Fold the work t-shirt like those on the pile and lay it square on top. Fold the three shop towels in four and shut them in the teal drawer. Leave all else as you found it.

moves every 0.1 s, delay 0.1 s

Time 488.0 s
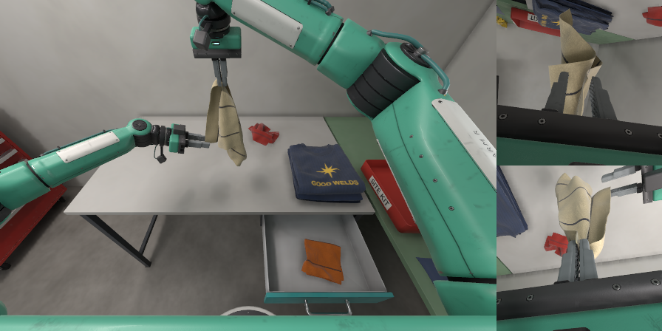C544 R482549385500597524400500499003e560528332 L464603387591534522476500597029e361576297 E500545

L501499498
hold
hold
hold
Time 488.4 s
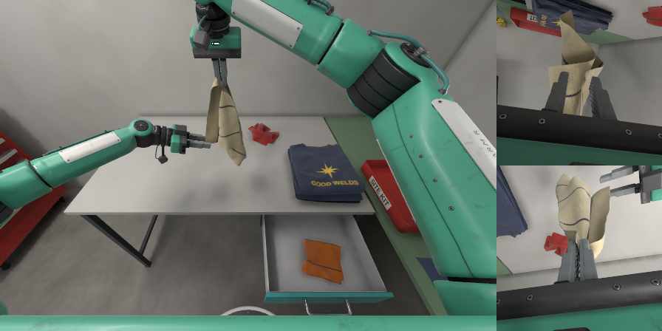C544 R482549385500597524400500499003e561528333 L464603387591534522476500597029e362576298 E500545

hold
hold
hold
hold
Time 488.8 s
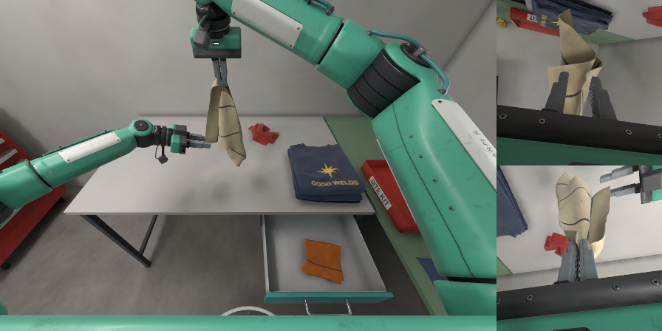C544 R482549385500597524400500499003e561528333 L464603387591534522476500597029e362576298 E500545

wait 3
L501499500500501500486
L500499501500501500479
L500499502
hold
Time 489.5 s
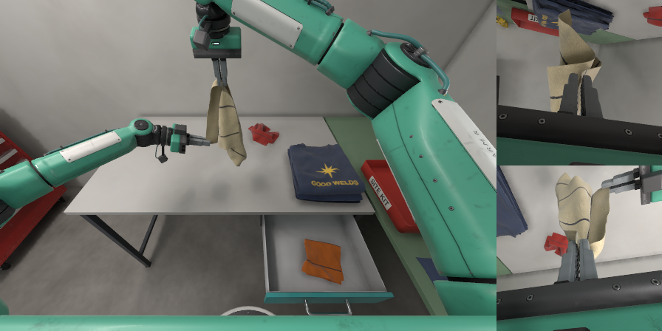C544 R482549385500597524400500499003e561528332 L464603388591534521477501597005e362576298 E500545

L501499500
L501499499500499500495
hold
hold
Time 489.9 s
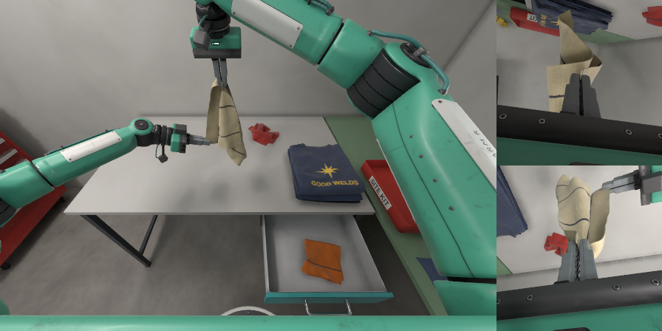C544 R482549385500597524400500499003e560528332 L464603388591534522476501597002e363577298 E500545

hold
hold
hold
L501498499
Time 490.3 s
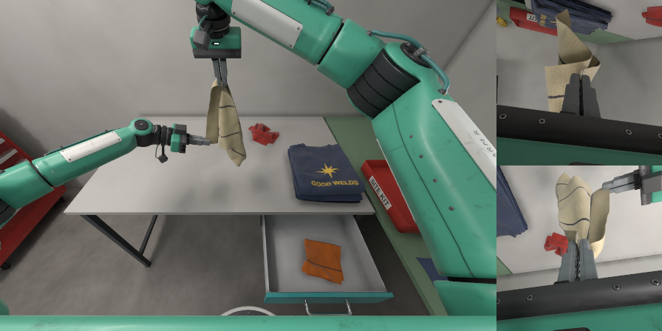C544 R482549385500597524400500499003e561528332 L464603388591534522476501597002e362577298 E500545

hold
hold
hold
hold
hold
